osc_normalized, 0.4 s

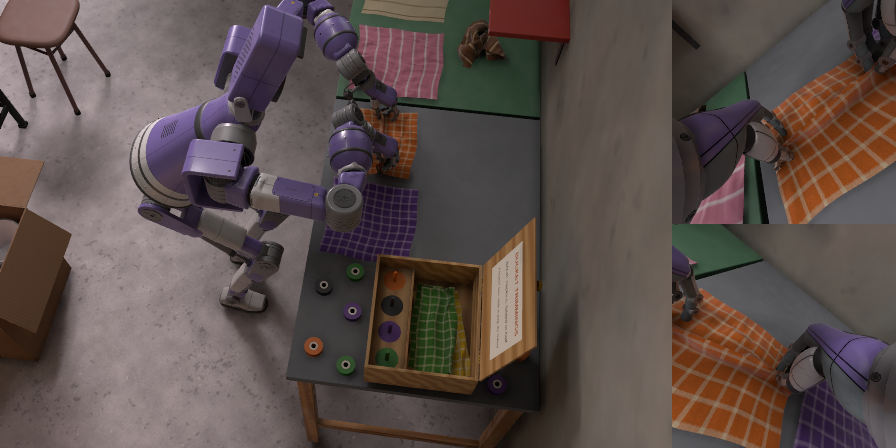R 480 70 815, 0 0 -100, 100 0 0, 0, tips 16 42 123, 21 56 125, 5 55 124, -13 52 122. L 456 246 796, -4 0 -100, -100 1 4, 11, tips 16 -41 126, 21 -83 125, 4 -51 125, -13 -47 121. Base. Camera 524 -1146 2583, -7 49 -87, 99 14 -1

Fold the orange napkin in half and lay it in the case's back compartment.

[0.000, 0.000, 0.000, 0.000, 0.000, 0.000, 1.00, 0.000, 0.000, 0.000, 0.000, 0.000, 0.000, 0.000, 0.000, 0.000, 0.000, 0.000, 0.000, 0.006, -0.005, -0.002, 0.003, -0.030, 0.012, 0.95, 0.001, 0.031, -0.006, -0.001, 0.076, -0.001, -0.002, -0.040, 0.000, -0.001, -0.062, 0.006, 0.000, 0.000, 0.000]
